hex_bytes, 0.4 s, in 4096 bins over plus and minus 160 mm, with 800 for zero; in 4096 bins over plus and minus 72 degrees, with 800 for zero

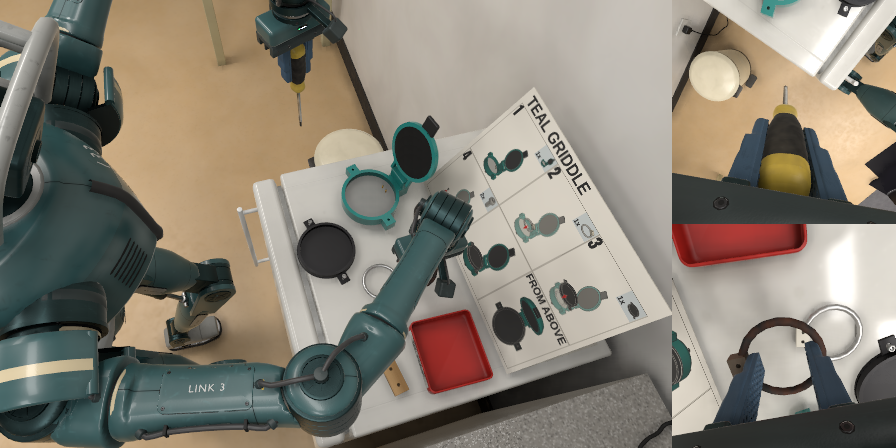R 184 813 307, 0 100 0, -94 0 -33, 38. L -44 630 603, 0 100 -1, -80 0 -60, 29. Base. Camera 1743, 4 90 43, 100 -4 0

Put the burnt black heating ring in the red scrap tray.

C2D7A28637FC7FC86E942800800800800800800FEF800800800
